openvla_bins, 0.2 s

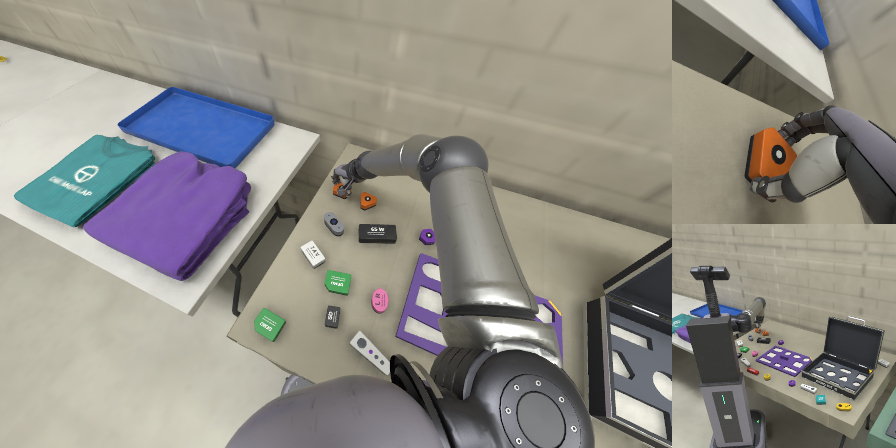R 20 -116 833, 0 54 84, -55 -70 45, 45, tips 13 9 105, 20 66 106, 5 66 105, -9 34 51. Base. Head -14 57. Camera 664, 0 -54 -84

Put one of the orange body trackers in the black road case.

128 125 124 128 128 128 96 128 128 128 128 128 128 128 128 128 128 129 127 128 128 128 128 128
